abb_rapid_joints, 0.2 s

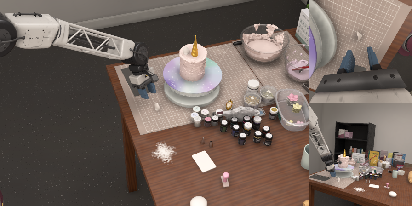R joints -21 14 24 89 -28 52 97, 858 245 67, 19 -32 -93, -86 -51 0, 36. Camera 478 -1141 1405, 20 69 -70, 96 -29 -1
MoveAbsJ [-20.8,14.3,24.4,88.9,-27.9,51.8,97.4], vmax, fine, tool0;
g_MoveTo 36.3;

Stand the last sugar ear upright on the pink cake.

MoveAbsJ [-20.6,14.4,24.5,88.8,-28.0,51.5,97.3], vmax, fine, tool0;
